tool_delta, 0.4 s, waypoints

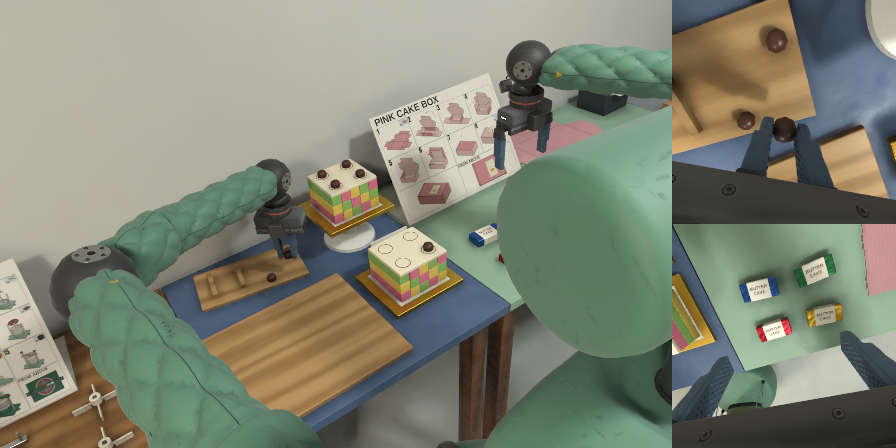R 337 616 1065, 0 100 0, 89 0 46, 110. L -217 788 1016, 0 100 0, 99 0 -15, 23. Camera 1642, -7 58 81, 99 12 0

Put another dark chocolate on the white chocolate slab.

R499500503500500500500 L492591464500500500499
